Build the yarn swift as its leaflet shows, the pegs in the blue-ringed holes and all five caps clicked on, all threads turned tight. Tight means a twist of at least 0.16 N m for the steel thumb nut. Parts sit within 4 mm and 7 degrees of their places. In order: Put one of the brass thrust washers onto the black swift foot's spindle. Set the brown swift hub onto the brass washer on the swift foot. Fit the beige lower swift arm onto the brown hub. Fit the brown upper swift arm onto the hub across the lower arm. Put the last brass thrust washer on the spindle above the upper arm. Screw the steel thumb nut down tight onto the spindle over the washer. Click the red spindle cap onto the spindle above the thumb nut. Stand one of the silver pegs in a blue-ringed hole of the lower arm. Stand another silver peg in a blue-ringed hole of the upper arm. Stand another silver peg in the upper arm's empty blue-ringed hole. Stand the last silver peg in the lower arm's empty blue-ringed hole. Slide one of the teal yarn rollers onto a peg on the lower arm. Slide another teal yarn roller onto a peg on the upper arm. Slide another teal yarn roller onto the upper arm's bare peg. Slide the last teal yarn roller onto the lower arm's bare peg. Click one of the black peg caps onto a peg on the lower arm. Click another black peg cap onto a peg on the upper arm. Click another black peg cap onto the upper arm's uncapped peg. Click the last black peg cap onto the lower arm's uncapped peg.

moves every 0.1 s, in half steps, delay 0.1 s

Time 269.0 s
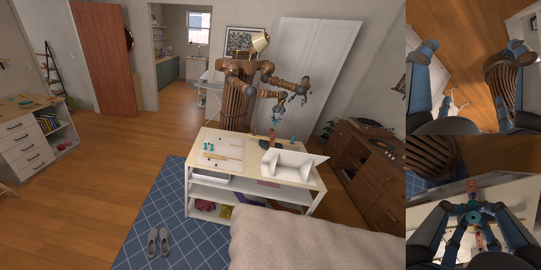C532 R709698651501600499530499405019t500481678i518500679m500519678r481500679e616615608 L816680758500600500505500400196t500610679i610500679m500390679r390500679e761621665

hold
hold
R500514497
R500528497
R501540499
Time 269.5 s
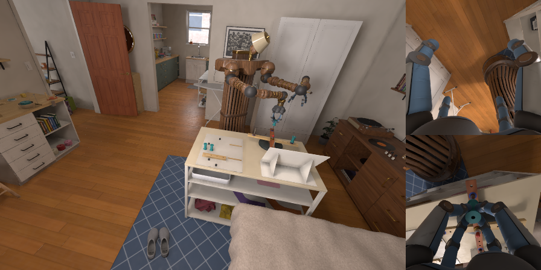C532 R709700651501600499530499405019t500481678i518500679m500519678r481500679e616617608 L816680758500600500505500400196t500610679i610500679m500390679r390500679e761621665

R501544499e507502501
R500540497e507496501
R500534497
R500526497
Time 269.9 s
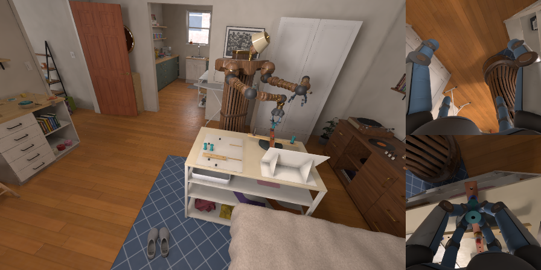C532 R709709651501600499530499405019t500481678i518500679m500519678r481500679e617620608 L816680758500600500505500400196t500610679i610500679m500390679r390500679e761621665

R500520497
R500516497
R500512497
hold
